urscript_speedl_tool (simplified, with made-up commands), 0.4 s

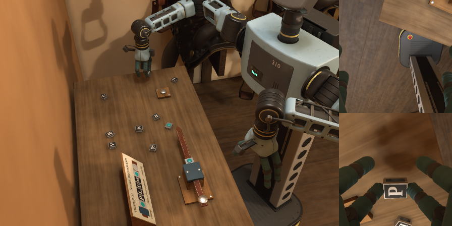R -133 1018 1330, 0 100 0, 19 0 98, 44, tips 19 -30 131, 19 30 131, -19 21 134, -19 -21 134. L 231 802 615, 0 100 0, -54 0 84, 112, tips 19 66 131, 19 -66 131, -19 -66 131, -19 66 131. Base. Camera 1071, -1 70 72, 100 1 0

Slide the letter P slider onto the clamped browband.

right: speedl(in_tool([-0.151, -0.195, -0.016, 0.00, 0.00, 0.88]), a=5)
right: rq_move(156)
right: set_thumb([0.000, 0.000, 0.000])
right: set_index([0.000, 0.000, 0.000])
right: set_middle([0.000, 0.000, 0.000])
right: set_ring([0.000, 0.000, 0.000])
left: speedl(in_tool([-0.001, 0.000, 0.000, 0.00, 0.00, 0.00]), a=5)
left: rq_move(0)
left: set_thumb([0.000, 0.000, 0.000])
left: set_index([0.000, 0.000, 0.000])
left: set_middle([0.000, 0.000, 0.000])
left: set_ring([0.000, 0.000, 0.000])
set_base([0.000, 0.000, 0.000])
